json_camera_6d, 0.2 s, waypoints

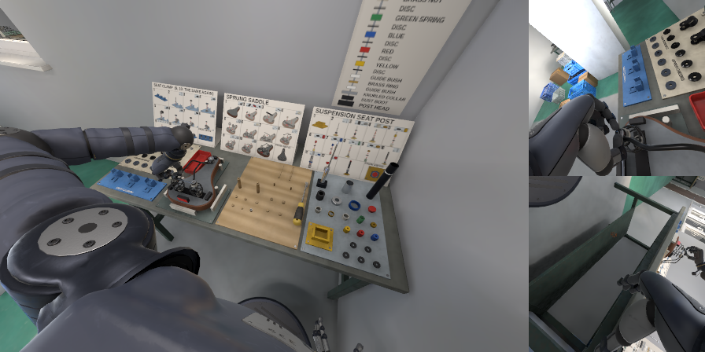R 233 501 553, 52 -41 75, -86 -21 47, 96, tips 15 -12 123, 21 106 124, 4 106 125, -13 107 122, -28 104 102. L -363 4 698, 0 66 76, 100 -5 5, 0, tips 17 -34 106, 19 -55 108, 6 -43 74, -10 -41 66, -21 -39 59. Head 32 49. Camera 1448, 0 -66 -75
{"right": {"position": [0.233, 0.501, 0.553], "rotation": [0.034, 0.889, 0.456, -0.855, -0.210, 0.474], "gripper": 0.096, "thumb": [0.015, -0.012, 0.123], "index": [0.021, 0.106, 0.124], "middle": [0.004, 0.106, 0.125], "ring": [-0.013, 0.107, 0.122], "little": [-0.028, 0.104, 0.102]}, "left": {"position": [-0.363, 0.004, 0.698], "rotation": [-0.070, -0.753, 0.654, 0.998, -0.053, 0.046], "gripper": 0.000, "thumb": [0.017, -0.034, 0.106], "index": [0.019, -0.055, 0.108], "middle": [0.006, -0.043, 0.074], "ring": [-0.010, -0.041, 0.066], "little": [-0.021, -0.039, 0.059]}, "head": [0.551, 0.849]}

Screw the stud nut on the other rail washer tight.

{"right": {"position": [0.233, 0.501, 0.552], "rotation": [0.034, 0.889, 0.456, -0.855, -0.211, 0.474], "gripper": 0.096, "thumb": [0.015, -0.012, 0.123], "index": [0.021, 0.106, 0.124], "middle": [0.004, 0.106, 0.125], "ring": [-0.013, 0.107, 0.122], "little": [-0.028, 0.104, 0.102]}, "left": {"position": [-0.363, 0.004, 0.699], "rotation": [0.390, -0.695, 0.603, 0.921, 0.293, -0.258], "gripper": 0.000, "thumb": [0.017, -0.037, 0.105], "index": [0.019, -0.053, 0.106], "middle": [0.006, -0.043, 0.071], "ring": [-0.010, -0.041, 0.063], "little": [-0.021, -0.039, 0.057]}, "head": [0.551, 0.850]}
